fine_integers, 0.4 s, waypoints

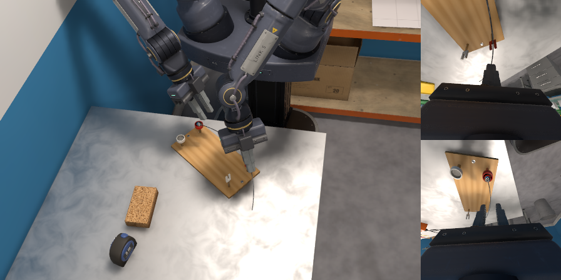R 416 -8 916, 11 46 -88, -97 24 0, 22. L 531 163 886, 28 29 -91, -60 79 6, 0. Camera 1149 402 1879, -53 -30 -79, -37 92 -10
41587,-781,91586,-16844,21446,4193,2200,53119,16266,88633,-8652,26203,2666,0

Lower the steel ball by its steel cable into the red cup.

41262,-1964,98318,-16848,21439,4202,2200,53197,16519,87035,-8877,26718,2040,31
